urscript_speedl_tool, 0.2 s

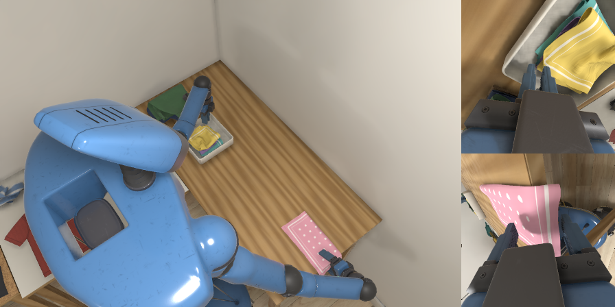R 310 1583 450, -43 63 64, 35 78 -52, 75. L -194 1518 1127, -3 99 -15, -37 -15 -92, 13. Base. Camera 2378, -4 85 52, 100 5 0

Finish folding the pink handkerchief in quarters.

speedl(in_tool([0.002, -0.013, -0.017, 0.00, 0.00, 0.00]), a=5) # right
rq_move(51) # right
speedl(in_tool([0.069, 0.047, -0.107, 0.32, 0.06, 0.56]), a=5) # left
rq_move(220) # left
set_base([0.000, 0.000, 0.00])
